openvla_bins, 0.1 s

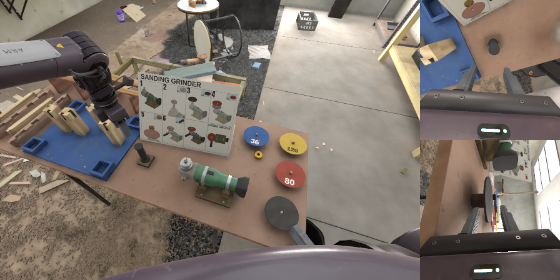R 277 299 609, -40 -64 66, -6 -70 -72, 39. L -302 -39 648, 0 60 80, 74 54 -40, 52. Base. Camera 722, 0 -60 -80

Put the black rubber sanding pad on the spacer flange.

126 125 131 128 128 128 90 128 128 128 128 128 128 121 128 128 128
